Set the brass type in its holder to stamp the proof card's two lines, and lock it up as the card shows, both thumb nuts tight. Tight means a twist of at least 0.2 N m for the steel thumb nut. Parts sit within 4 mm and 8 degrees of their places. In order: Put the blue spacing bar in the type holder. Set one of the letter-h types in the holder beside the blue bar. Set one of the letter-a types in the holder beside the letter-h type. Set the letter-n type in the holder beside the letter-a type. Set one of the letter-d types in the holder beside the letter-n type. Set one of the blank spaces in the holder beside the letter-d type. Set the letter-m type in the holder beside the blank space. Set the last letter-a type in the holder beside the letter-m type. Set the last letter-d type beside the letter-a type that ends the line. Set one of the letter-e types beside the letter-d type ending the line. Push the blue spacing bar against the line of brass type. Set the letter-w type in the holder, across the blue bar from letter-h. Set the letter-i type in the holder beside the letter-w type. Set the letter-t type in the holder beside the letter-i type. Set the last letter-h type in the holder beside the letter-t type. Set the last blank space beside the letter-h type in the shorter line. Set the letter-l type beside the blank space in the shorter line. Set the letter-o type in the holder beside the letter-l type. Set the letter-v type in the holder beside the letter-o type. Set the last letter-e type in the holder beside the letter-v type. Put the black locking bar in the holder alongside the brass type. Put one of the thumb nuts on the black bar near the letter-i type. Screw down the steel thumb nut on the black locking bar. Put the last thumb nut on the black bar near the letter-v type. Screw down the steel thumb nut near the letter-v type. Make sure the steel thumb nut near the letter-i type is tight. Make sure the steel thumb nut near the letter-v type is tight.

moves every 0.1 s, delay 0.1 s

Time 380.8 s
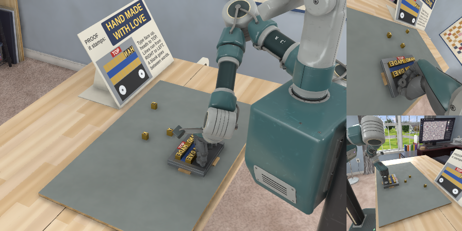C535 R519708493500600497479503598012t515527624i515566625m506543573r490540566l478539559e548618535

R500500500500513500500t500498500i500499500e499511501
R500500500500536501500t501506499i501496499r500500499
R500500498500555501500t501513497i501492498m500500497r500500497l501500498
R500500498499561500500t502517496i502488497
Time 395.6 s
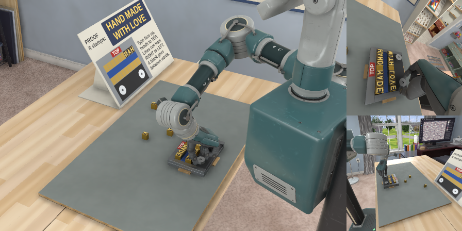C535 R519709493496600498587504549011t512528624i516565625m506544571r491540562l479539556e547632537

R500499499500440500500t500498500i500502500
R500499499501438500500
R500500499501439500500t501498500m500500501l500500501e505477501
R500500498501443500500t503504500i499500500m500499503r499500503l500500503
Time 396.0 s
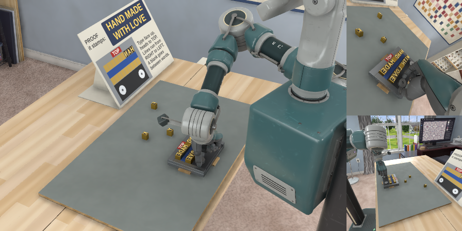C535 R519708493498600496523504597015t512526624i516567625m506544571r491540563l479539556e546626535

R500499498501463500500t503506500i499498500
R500499498500484500500
Rt501500500i500497501
R499500499500504500500t500501499i500501500
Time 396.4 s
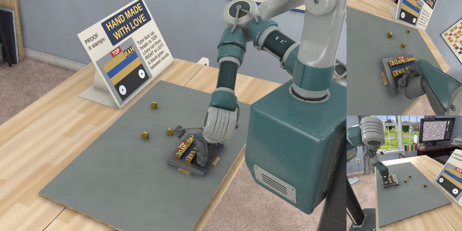C535 R519708492500600496478504598011t515528625i515566625m507543574r490540566l479539559e548619536

R499500499500525500500t501507498i501496499m500501499
R500500499500547500500t501513497i501491497m500500497r500500497l501501498
R500500499500560500500t503517496i502487497
R500500499500562500500m500500497l501500497e497522500
